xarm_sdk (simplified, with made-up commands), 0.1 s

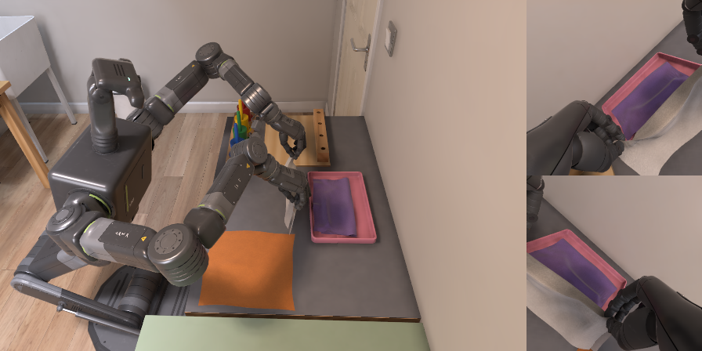R 592 7 141, 5 1 -100, 98 20 6, 0, tips 15 45 121, 23 56 125, 4 59 124, -13 54 122, -28 56 110. L 575 212 141, 5 2 -100, -100 5 -5, 0, tips 18 -46 122, 25 -56 126, 4 -52 124, -12 -48 121, -28 -51 109. Base. Camera 633 -726 891, -12 73 -67, 99 14 -4
right.set_servo_cartesian([591.7, 6.6, 140.8, 176.8, -0.1, 101.7])
right.set_gripper_position(0)
right.move_thumb(14.9, 45.5, 121.4)
right.move_index(23.1, 56.4, 125.0)
right.move_middle(4.3, 58.6, 123.9)
right.move_ring(-12.6, 53.7, 121.8)
right.move_little(-28.1, 56.0, 109.6)
left.set_servo_cartesian([574.7, 212.2, 140.9, -177.1, 1.3, -92.8])
left.set_gripper_position(0)
left.move_thumb(18.2, -46.1, 122.3)
left.move_index(24.5, -56.2, 126.1)
left.move_middle(4.2, -52.3, 124.4)
left.move_ring(-12.4, -48.5, 121.5)
left.move_little(-27.9, -51.1, 109.2)
base.move(0.0, 0.0, 0.0)

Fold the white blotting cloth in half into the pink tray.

right.set_servo_cartesian([591.5, 6.7, 140.9, 176.8, -0.1, 101.7])
right.move_thumb(19.0, 67.1, 109.6)
right.move_index(20.2, 40.3, 117.9)
right.move_middle(4.6, 51.9, 121.0)
right.move_ring(-12.6, 53.6, 121.8)
right.move_little(-28.0, 56.0, 109.6)
left.set_servo_cartesian([575.1, 211.9, 141.5, -177.1, 1.3, -92.8])
left.move_thumb(19.0, -69.8, 108.7)
left.move_index(19.4, -38.2, 118.1)
left.move_middle(4.5, -46.5, 121.3)
left.move_ring(-12.4, -48.4, 121.5)
left.move_little(-27.8, -51.0, 109.2)
base.move(0.1, 0.0, 0.0)
